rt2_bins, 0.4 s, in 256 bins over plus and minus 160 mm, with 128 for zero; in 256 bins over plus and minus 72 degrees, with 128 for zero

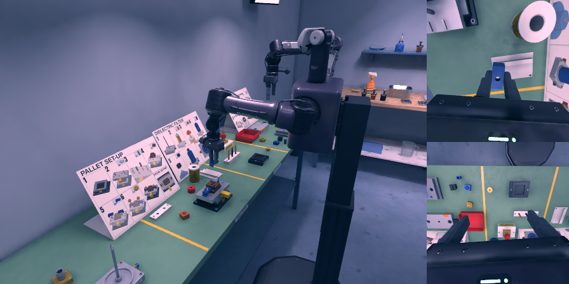R 333 -389 379, 0 0 -100, 0 100 0, 110. L 510 32 109, 1 0 -100, 95 -32 1, 21. Base. Camera -54 1191 766, 40 -83 -39, -90 -43 -2

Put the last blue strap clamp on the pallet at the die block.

0 128 128 128 128 128 128 0 113 150 145 128 128 64 233 128 128 128
